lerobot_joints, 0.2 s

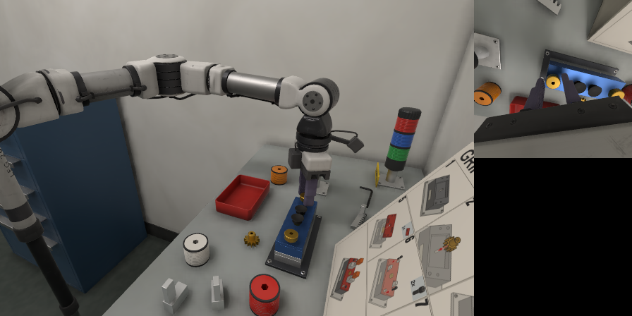R joints -41 92 94 83 87 86 -35, 824 -7 76, 0 0 -100, -13 -99 0, 33. Torso joints 633. Base. Camera 594 -459 409, 14 89 -44, 99 -17 -2
{"j1.pos": -40.6, "j2.pos": 92.1, "j3.pos": 94.4, "j4.pos": 83.2, "j5.pos": 87.4, "j6.pos": 86.2, "j7.pos": -35.0, "grip.pos": 30, "t1.pos": 632.8, "forward.pos": 0.0, "left.pos": 0.0, "turn_left.pos": 0.0}

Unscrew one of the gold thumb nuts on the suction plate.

{"j1.pos": -40.7, "j2.pos": 91.8, "j3.pos": 94.2, "j4.pos": 83.2, "j5.pos": 87.6, "j6.pos": 86.3, "j7.pos": -6.7, "grip.pos": 30, "t1.pos": 633.0, "forward.pos": 0.1, "left.pos": 0.0, "turn_left.pos": 0.0}
